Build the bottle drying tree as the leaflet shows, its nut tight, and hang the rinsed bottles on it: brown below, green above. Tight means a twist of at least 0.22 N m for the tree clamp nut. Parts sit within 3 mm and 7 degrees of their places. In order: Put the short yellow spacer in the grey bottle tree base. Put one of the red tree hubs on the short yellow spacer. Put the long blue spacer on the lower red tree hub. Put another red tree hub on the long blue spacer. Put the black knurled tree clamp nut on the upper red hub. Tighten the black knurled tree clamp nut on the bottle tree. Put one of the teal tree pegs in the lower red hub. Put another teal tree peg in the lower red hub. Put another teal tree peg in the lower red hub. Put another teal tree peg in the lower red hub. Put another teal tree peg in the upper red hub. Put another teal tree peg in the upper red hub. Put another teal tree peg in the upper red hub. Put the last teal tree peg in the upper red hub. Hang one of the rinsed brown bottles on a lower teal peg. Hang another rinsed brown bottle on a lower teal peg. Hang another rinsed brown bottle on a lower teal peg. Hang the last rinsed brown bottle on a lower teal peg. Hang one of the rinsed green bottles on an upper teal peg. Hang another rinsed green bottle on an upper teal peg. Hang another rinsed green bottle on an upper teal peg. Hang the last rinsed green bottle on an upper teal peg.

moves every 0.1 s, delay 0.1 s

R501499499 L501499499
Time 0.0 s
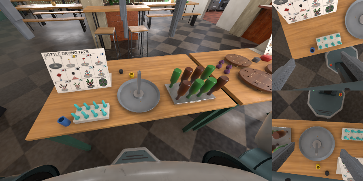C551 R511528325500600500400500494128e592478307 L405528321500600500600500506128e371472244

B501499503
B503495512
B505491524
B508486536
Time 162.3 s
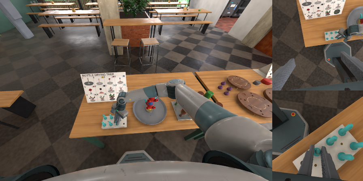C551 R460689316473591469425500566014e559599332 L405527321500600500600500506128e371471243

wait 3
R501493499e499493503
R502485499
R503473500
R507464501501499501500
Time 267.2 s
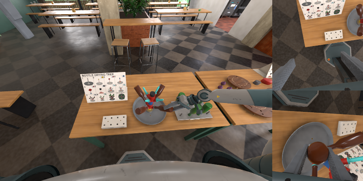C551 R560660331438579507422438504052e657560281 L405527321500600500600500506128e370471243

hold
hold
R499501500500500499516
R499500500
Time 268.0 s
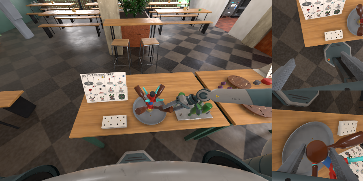C551 R560660332439579507421439504068e657560282 L405527321500600500600500507128e370471243

R516478497
R524468498
R531458503496502500500
R535454509491505499500
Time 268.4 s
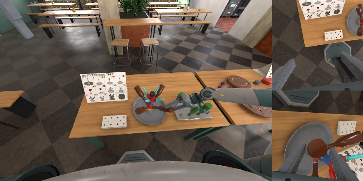C551 R564655331439579507421439504068e659559276 L405527321500600500600500507128e370471244

R536451520485510498500
R536451528480513496504
R535457535476516495500
R535465538474517495500e487484533 Le500500502
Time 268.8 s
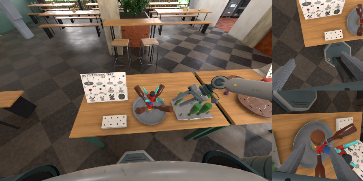C551 R576640337441581502421442519072e661555271 L405527321500600500600500507128e370472244

R535480540474518494500
R535496540474518493500
R535512540474519492500
R535525540474519491500
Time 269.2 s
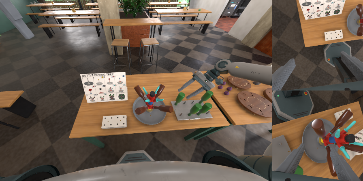C551 R587632349445583489425456549072e657550281 L405527321500600500600500506128e370472244

R534535540474519490500
R533541539475518490500
R529541534479516491500
R524538528483513492500
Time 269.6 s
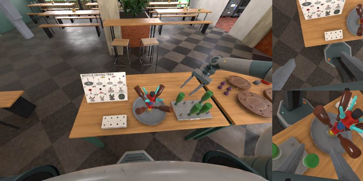C551 R599641362448582476434480573072e646554300 L405527321500600500600500506128e370472244

R517530519487510493500
R511521512492506495500
R506512506496504497500
R503506502
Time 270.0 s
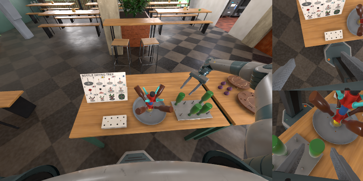C551 R605652369450581468443498582072e634562313 L405527321500600500600500506128e370472243

hold
R500500499500500499500
hold
hold
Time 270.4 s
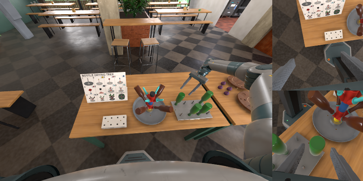C551 R606653370451581468445500583072e632564314 L405527321500600500600500506128e370472243

R497503497
R494507495
R490516491e497504503
R486523488e498508501
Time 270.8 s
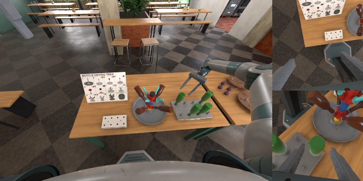C551 R606654370451581467445500583072e632564314 L405527321500600500600500507128e370472243

R483527486
R483527487
R486522489
R490515492
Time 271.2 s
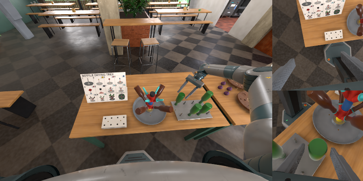C551 R601663367451581467445500583072e632566314 L405527321500600500600500506128e370472243

R494508495
hold
hold
hold
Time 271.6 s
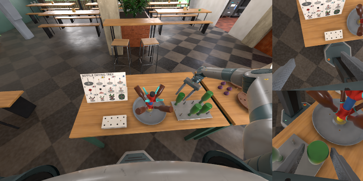C551 R599667365451581467445500583072e632568313 L405527321500600500600500506128e370472243

R499499499500500500466
hold
hold
hold
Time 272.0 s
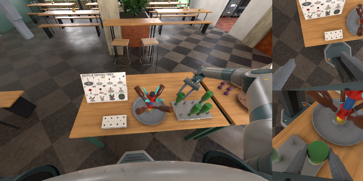C551 R599667365451581467445500583051e632568313 L405527321500600500600500507128e370472243

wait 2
R500493498
R500485498
R500471499
R499460499
R497454499
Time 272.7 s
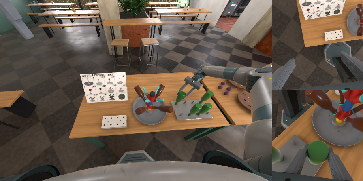C551 R598662365451581467445500583051e634566312 L405527321500600500600500507128e370472243

R493452500499502499500e507471496
R483451504499505496500
R471451507498508493500
R460450510498511490500
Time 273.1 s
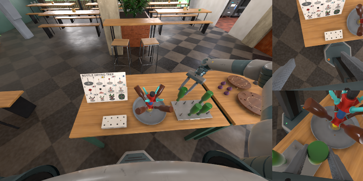C551 R596647366452582469447502585051e637556310 L405527321500600500600500507128e370472243

R453450512497513489500
R450450513497514488500
R448452513497515488500e477462518
R447453514497515487500e471460520
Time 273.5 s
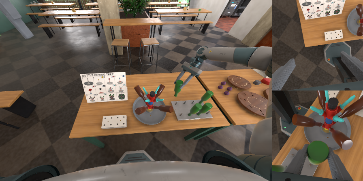C551 R582632370459587472461511591051e635545312 L405527321500600500600500507128e370472243

R447455514498515487500e466460522
R446457514498516487500e461461523
R444459514498516487500e456464524
R442462515498517486500e454473525
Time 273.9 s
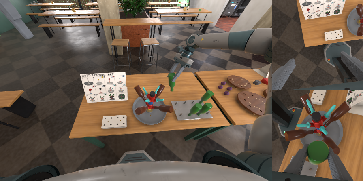C551 R565618375467591476479518596051e626532318 L405527321500600500600500507128e370471243

R441465515498518486500e449476526
R439470516499519486500
R437474517500520486500
R435479517501520485500
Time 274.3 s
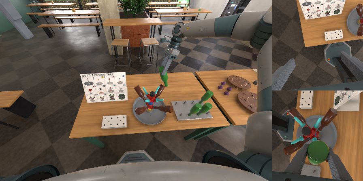C551 R546608381478595479501522598051e611523326 L405527321500600500600500506128e370472243

R434485517502521485500
R434491517502521485500
R434497517503521486500
R434503517503521486500e414508518
